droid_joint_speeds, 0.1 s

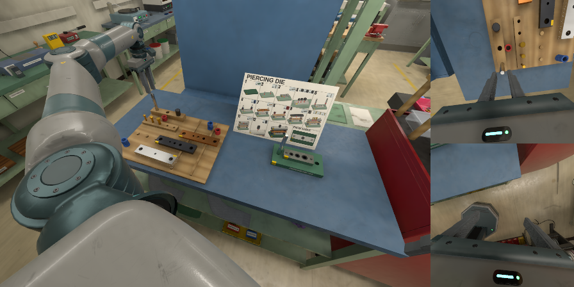R joints 67 54 -49 133 -85 115 -104, 439 -282 233, 0 0 -100, 0 -100 0, 128. L joints 90 78 -89 50 -91 91 -96, 473 842 179, 0 0 -100, -92 -38 0, 31. Torso joints 741. Base. Head 42 48. Camera 113 54 643, 49 44 -75, 67 -74 0

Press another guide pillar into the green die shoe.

[0.00, 0.00, 0.00, 0.00, 0.00, 0.00, 0.00, 0.00, -0.14, 0.00, -0.02, -0.03, 0.08, -0.14, -0.03, 0.77, 0.000, 0.000, 0.000, 0.00, 0.00, 0.00]
